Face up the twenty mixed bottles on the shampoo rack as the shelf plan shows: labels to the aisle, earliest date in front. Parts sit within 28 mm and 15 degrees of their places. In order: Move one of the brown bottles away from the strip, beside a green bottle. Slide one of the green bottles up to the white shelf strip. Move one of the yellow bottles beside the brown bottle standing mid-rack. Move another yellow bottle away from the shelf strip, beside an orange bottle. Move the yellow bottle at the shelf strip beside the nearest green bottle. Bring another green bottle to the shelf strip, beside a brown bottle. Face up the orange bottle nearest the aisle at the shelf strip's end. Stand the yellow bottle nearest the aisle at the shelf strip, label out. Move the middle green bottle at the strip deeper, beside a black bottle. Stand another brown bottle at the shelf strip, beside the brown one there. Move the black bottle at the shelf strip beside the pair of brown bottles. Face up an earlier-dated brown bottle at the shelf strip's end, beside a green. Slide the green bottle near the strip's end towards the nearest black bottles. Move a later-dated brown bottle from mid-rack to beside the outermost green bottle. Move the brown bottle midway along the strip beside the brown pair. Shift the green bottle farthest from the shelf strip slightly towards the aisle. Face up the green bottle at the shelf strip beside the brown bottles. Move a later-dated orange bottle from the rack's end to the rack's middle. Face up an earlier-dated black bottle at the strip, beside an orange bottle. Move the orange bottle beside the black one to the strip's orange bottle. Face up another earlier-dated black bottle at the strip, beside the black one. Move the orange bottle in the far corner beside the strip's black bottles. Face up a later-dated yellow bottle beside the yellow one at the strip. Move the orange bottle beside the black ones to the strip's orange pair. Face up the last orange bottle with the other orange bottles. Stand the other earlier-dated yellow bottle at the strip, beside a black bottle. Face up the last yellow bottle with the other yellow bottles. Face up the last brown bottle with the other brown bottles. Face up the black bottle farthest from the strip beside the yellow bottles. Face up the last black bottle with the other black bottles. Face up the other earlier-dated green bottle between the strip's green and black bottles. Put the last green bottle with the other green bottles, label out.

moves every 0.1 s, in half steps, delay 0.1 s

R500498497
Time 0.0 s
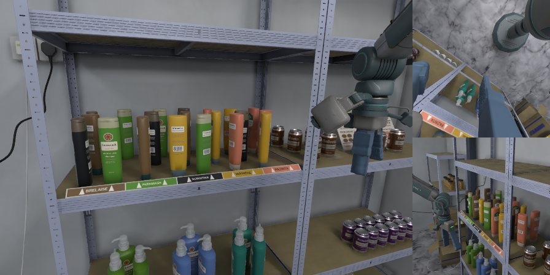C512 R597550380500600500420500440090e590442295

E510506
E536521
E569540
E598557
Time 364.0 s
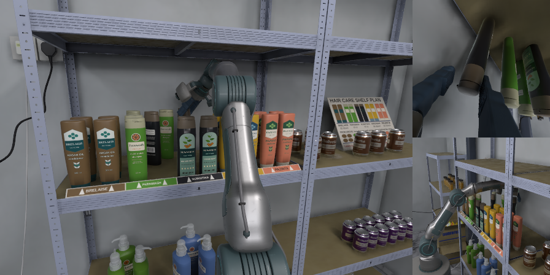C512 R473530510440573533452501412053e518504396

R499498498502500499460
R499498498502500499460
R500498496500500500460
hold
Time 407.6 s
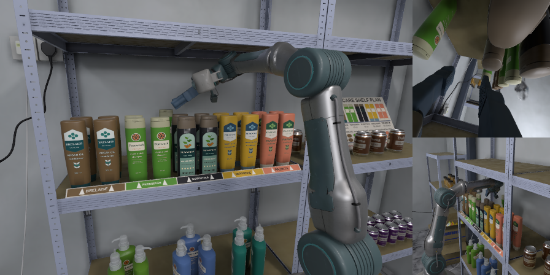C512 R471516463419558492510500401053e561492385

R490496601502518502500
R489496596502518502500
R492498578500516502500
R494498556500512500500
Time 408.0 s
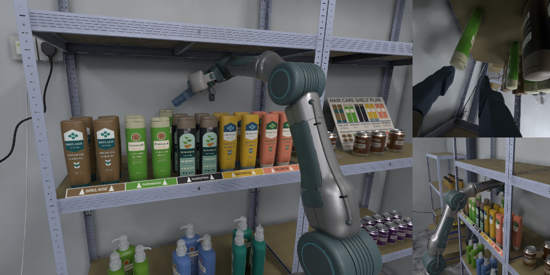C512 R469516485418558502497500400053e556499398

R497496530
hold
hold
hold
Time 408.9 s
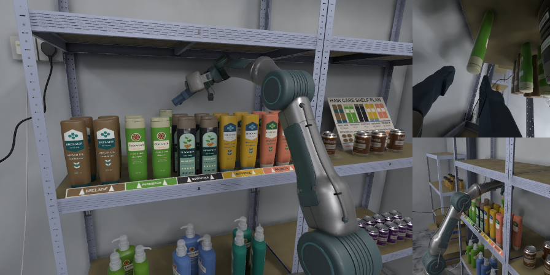C512 R468516490419558505494500400053e554500402

R462548500499498482500
R464544499499498482500
R470536499499500484500
R476526499499500486500
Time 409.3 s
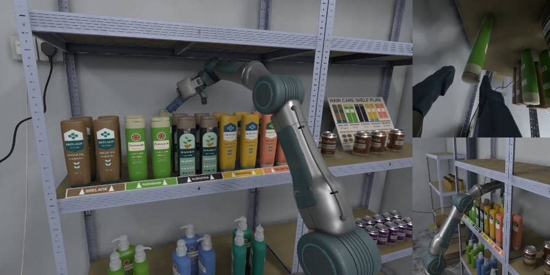C512 R460526491426568504495501400053e548505406

R484520503500500490500
R490516506500500494500
R496506504
R500500500502500498500
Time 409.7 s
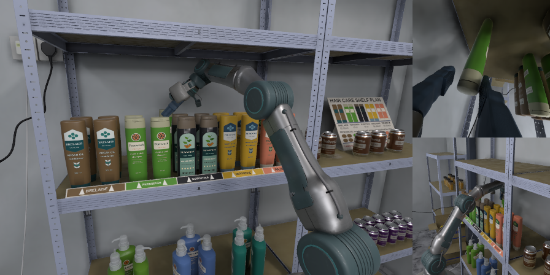C512 R457531492431572504495500400053e545508409

hold
R502496498500500500460
R504496500500500500460
R504498500500500500460
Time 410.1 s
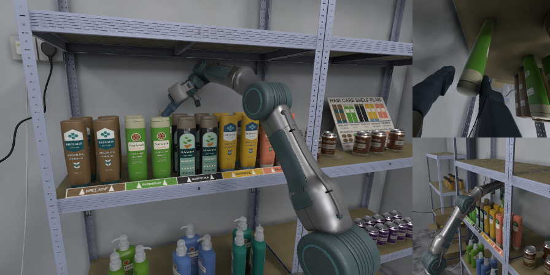C512 R456530492432573504495501400053e544508409

R502498498500500500460
R502498498500500502490
R502498498500500502490
R502494498500500500490
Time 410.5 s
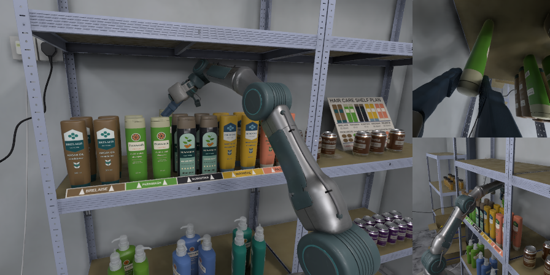C512 R457531493431573505495501400039e544508409

R502482498
R502470496
R504472496
R504484496
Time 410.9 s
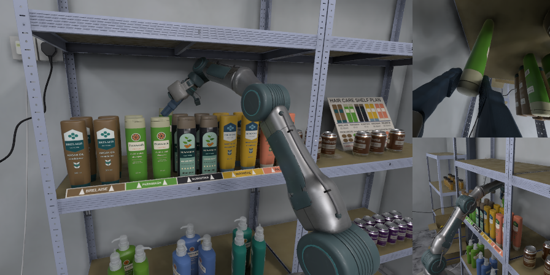C512 R456527493432573504495501400039e543509410

R504494498500500502500
hold
hold
R499494474504496500500
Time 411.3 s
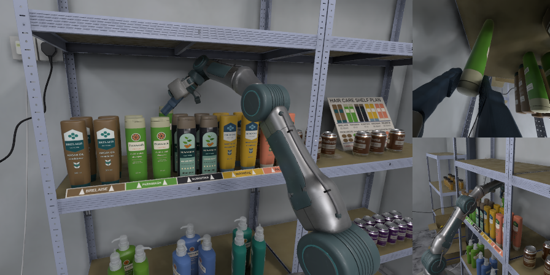C512 R456527493431573504495501400039e544509410

R494496448506490500500
R491494420504484500500
R491494406502480500500
R491496397500476500500
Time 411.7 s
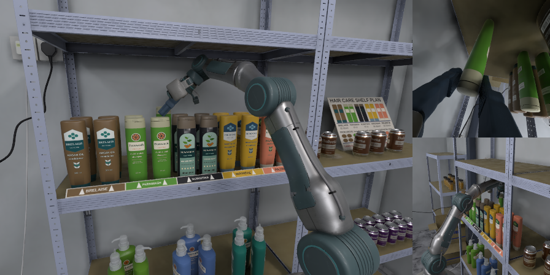C512 R454527481431573500503503400039e546502400

R493496395500476500500
R501496399500478498500
R512494407500480500500
R524494417500484500500
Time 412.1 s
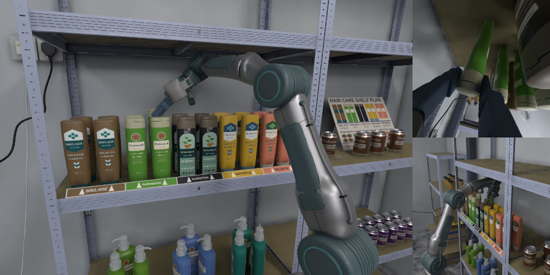C512 R453527459432573490519504402039e551495388

R529496431500488500500
R526500447501490498500
R520504464
R512508483500496500500
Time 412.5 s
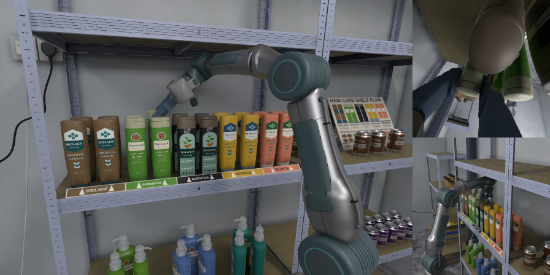C512 R457528446434573484527504404039e556492380

R506508494
R504508499
R503508499
hold
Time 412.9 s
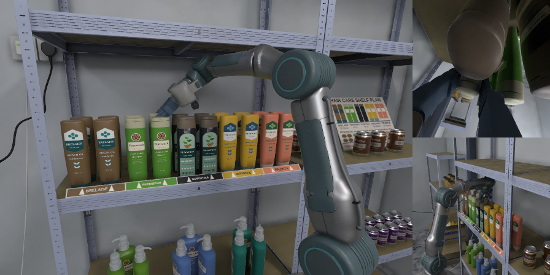C512 R458531445434573483528503404039e556492380

hold
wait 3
R504498495500500500515
R505498493500500500507
hold
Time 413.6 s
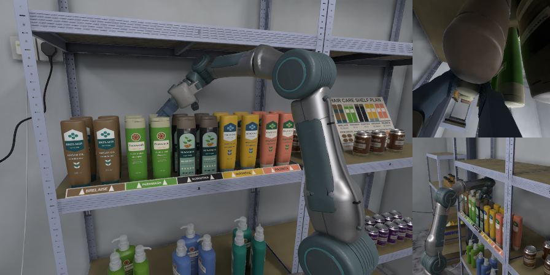C512 R458531445433573483528504404039e556491379

hold
hold
hold
hold
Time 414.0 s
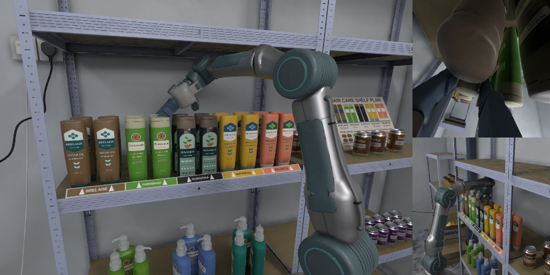C512 R458531444434573483528503404046e556491379

R504494499499500502500
R516480503497500508500
R530464506493500513500
R538452507492500516500
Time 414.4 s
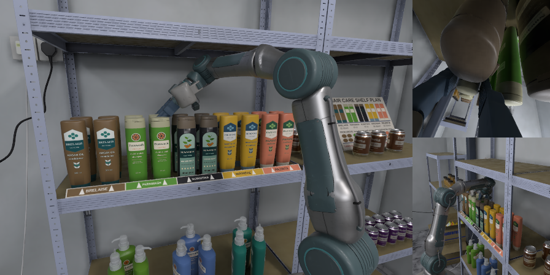C512 R460529445431570482528503404046e558491379

R539448509494500519500
R542450508494502519500
R549456506493504515500
R563470502497512510500
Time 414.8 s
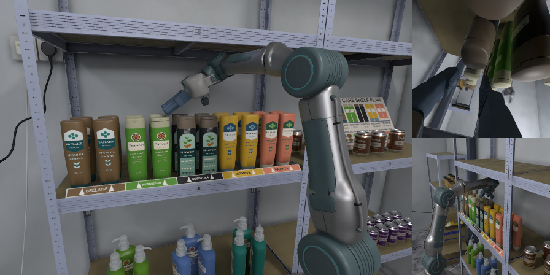C512 R468519447423560479527501404046e563490377

R576484498498520506500
R591492492499526502500
R604496493500532500500
R609498493500534498500
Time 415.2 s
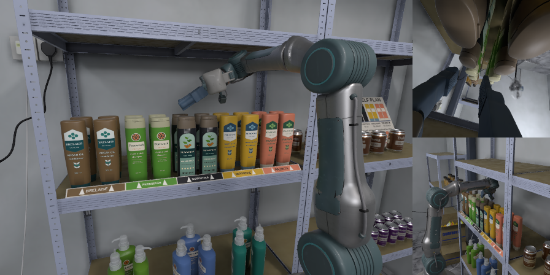C512 R485516447418557491512501401046e572487362

R609498494500534498500
R610500495500534498500
R610500496500536498500
R610500495500536498500
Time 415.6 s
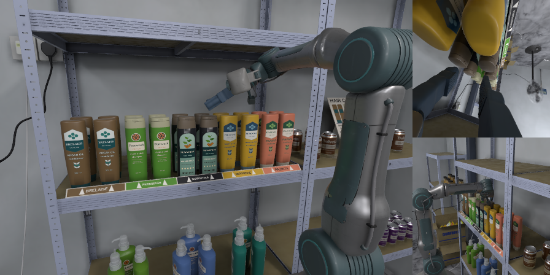C512 R508516446418556512486501401046e576488343

R611500496500536498500
R612500498499536496500
R612498498499538496500
R613498499499538498500
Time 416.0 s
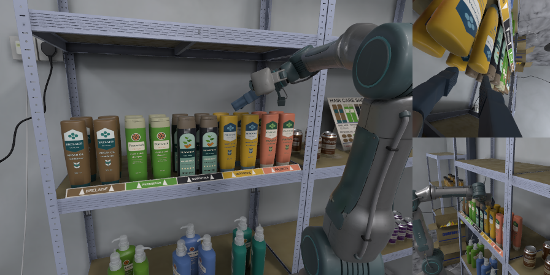C512 R531516445424556533461500408046e571490330

R614498499501538497500
R614500500501538497500
R613500500499540498500
R613498501498540497500
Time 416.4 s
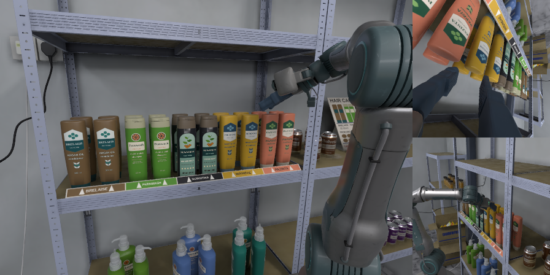C512 R555516445436556552437501422046e560492325

R611494495497536497500
R587474466497524494500
R556456435494512492500
R536446418492506491500
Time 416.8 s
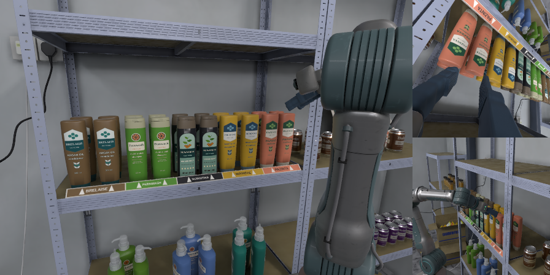C512 R575513440449558564422501437046e550494326

R529448420492502494500
R523456433494500495500
R515466450493500496500
R507480472
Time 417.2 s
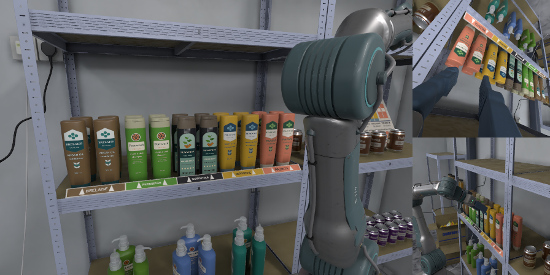C512 R580503425453563562421501439046e542495330

R503492490498498499500
hold
hold
hold
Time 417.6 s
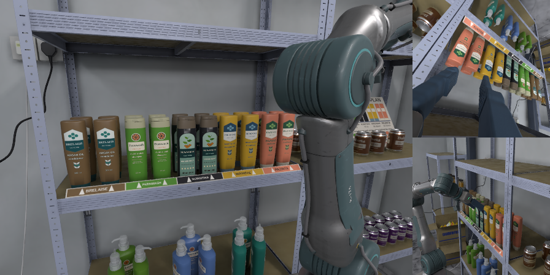C512 R581502422453564561421501438046e542495331

hold
hold
R500500500
hold
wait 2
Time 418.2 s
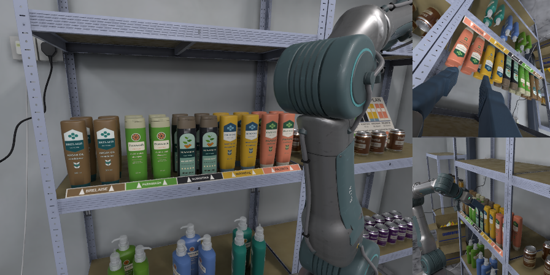C512 R581502423453564561421501438046e542495331

hold
hold
hold
hold
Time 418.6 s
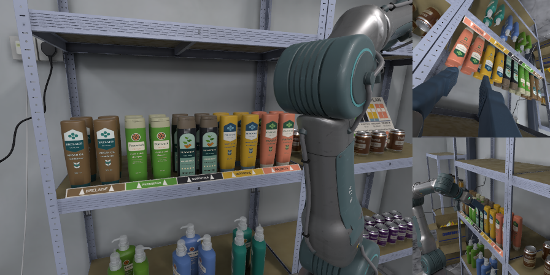C512 R581502423453564561421501438046e542495331

hold
hold
hold
hold
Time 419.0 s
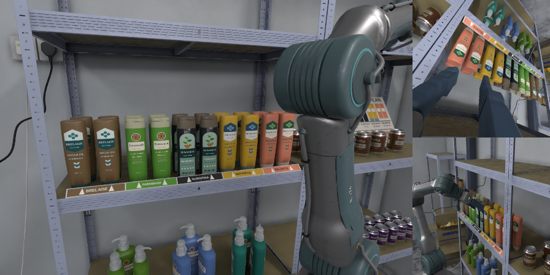C512 R581502423453564561421501438046e542495331

done
